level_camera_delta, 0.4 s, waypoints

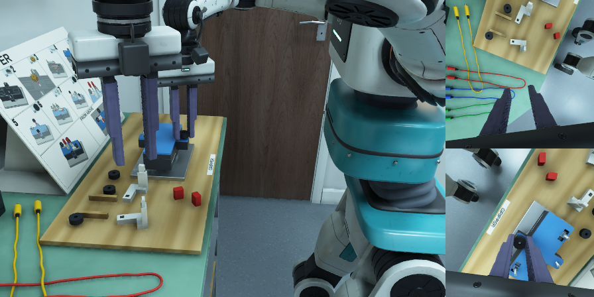R -79 378 824, 0 100 0, -94 0 -35, 22. L -117 260 496, 0 100 0, 90 0 44, 34. Base. Camera 469, 1 45 89, 100 -3 0

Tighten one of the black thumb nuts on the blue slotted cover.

R500500501500589499478 L500500500500500500500 B500500500
